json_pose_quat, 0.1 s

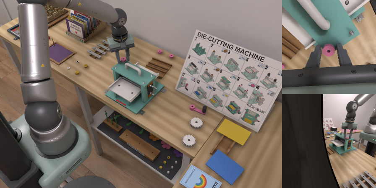R 514 79 146, 0 -1 -100, -84 55 -1, 33. Camera -168 -634 981, 50 45 -74, 63 -78 -5
{"arm": {"position": [0.514, 0.079, 0.146], "rotation": [0.000, 0.476, -0.880, 0.003], "gripper": 0.033}}

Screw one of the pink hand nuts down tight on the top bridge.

{"arm": {"position": [0.515, 0.079, 0.146], "rotation": [0.001, 0.681, -0.732, 0.002]}}
